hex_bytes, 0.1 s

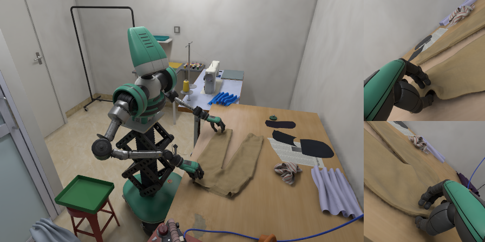R 73 911 926, 30 95 -4, 94 -30 -14, 22, tips 15 27 124, 24 65 125, 6 65 125, -10 40 66, -21 39 60. L 271 906 1385, 41 90 -15, -85 44 28, 19, tips 15 -29 124, 24 -63 126, 6 -64 125, -10 -40 66, -22 -39 59. Base. Camera 1731, -1 51 86, 100 1 0

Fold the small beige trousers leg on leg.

80080A808800800800D568008108008007EB8008007EB8008008008008008008007FE7FB805800800800E2E8017F1800801819801800815800800800800800800800800800800
